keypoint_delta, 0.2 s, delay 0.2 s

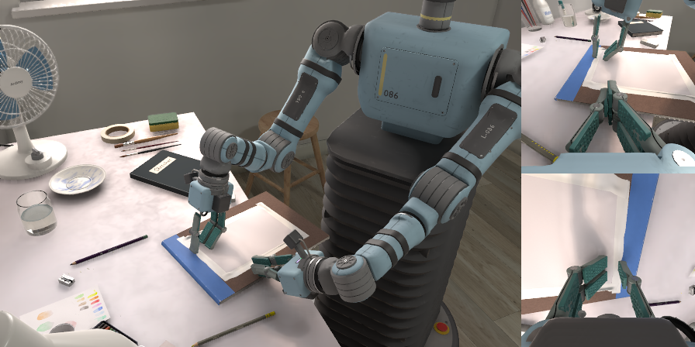R -133 686 770, -19 96 -18, -71 -26 -66, 33. L -7 673 677, -68 46 58, 65 1 76, 0. Camera 1459, 0 55 84, 100 1 0

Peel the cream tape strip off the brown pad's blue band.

R497490493493497494509503508 L498508501502502500502502500
